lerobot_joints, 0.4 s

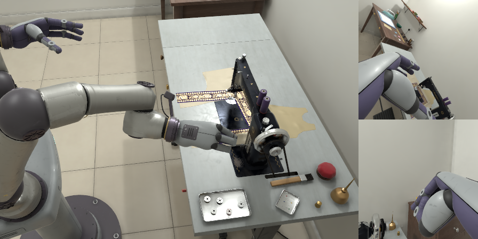R joints -8 21 106 52 -57 -22, 626 -354 1077, 79 -13 -59, 32 -74 59, 0, tips 24 48 89, 22 52 137, 6 36 99, -11 30 88. L joints -78 -9 130 98 -79 7, 297 60 1203, 78 -58 -21, -57 -81 12, 106, tips 17 12 136, 28 -115 137, 5 -116 138, -18 -116 134. Camera 305 -765 1736, 25 60 -76, 93 -37 1
{"right_j1.pos": -7.9, "right_j2.pos": 21.4, "right_j3.pos": 106.2, "right_j4.pos": 52.2, "right_j5.pos": -57.0, "right_j6.pos": -22.2, "right_grip.pos": 0, "right_thumb_x.pos": 23.6, "right_thumb_y.pos": 48.4, "right_thumb_z.pos": 88.6, "right_index_x.pos": 22.4, "right_index_y.pos": 52.0, "right_index_z.pos": 137.1, "right_middle_x.pos": 5.5, "right_middle_y.pos": 36.4, "right_middle_z.pos": 98.8, "right_ring_x.pos": -10.9, "right_ring_y.pos": 30.4, "right_ring_z.pos": 88.3, "left_j1.pos": -78.3, "left_j2.pos": -9.0, "left_j3.pos": 129.6, "left_j4.pos": 97.9, "left_j5.pos": -78.8, "left_j6.pos": 6.8, "left_grip.pos": 100, "left_thumb_x.pos": 16.5, "left_thumb_y.pos": 12.1, "left_thumb_z.pos": 135.8, "left_index_x.pos": 28.4, "left_index_y.pos": -114.9, "left_index_z.pos": 137.3, "left_middle_x.pos": 5.5, "left_middle_y.pos": -115.6, "left_middle_z.pos": 137.8, "left_ring_x.pos": -17.6, "left_ring_y.pos": -116.1, "left_ring_z.pos": 133.8}

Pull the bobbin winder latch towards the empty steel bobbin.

{"right_j1.pos": -8.7, "right_j2.pos": 30.1, "right_j3.pos": 97.6, "right_j4.pos": 47.8, "right_j5.pos": -56.1, "right_j6.pos": -36.2, "right_grip.pos": 0, "right_thumb_x.pos": 23.6, "right_thumb_y.pos": 48.5, "right_thumb_z.pos": 88.6, "right_index_x.pos": 22.8, "right_index_y.pos": 52.6, "right_index_z.pos": 137.4, "right_middle_x.pos": 5.5, "right_middle_y.pos": 36.1, "right_middle_z.pos": 99.1, "right_ring_x.pos": -11.0, "right_ring_y.pos": 30.3, "right_ring_z.pos": 88.1, "left_j1.pos": -78.3, "left_j2.pos": -9.1, "left_j3.pos": 129.6, "left_j4.pos": 97.9, "left_j5.pos": -78.8, "left_j6.pos": 6.8, "left_grip.pos": 100, "left_thumb_x.pos": 16.5, "left_thumb_y.pos": 12.1, "left_thumb_z.pos": 135.8, "left_index_x.pos": 28.4, "left_index_y.pos": -114.9, "left_index_z.pos": 137.3, "left_middle_x.pos": 5.5, "left_middle_y.pos": -115.6, "left_middle_z.pos": 137.8, "left_ring_x.pos": -17.6, "left_ring_y.pos": -116.1, "left_ring_z.pos": 133.8}
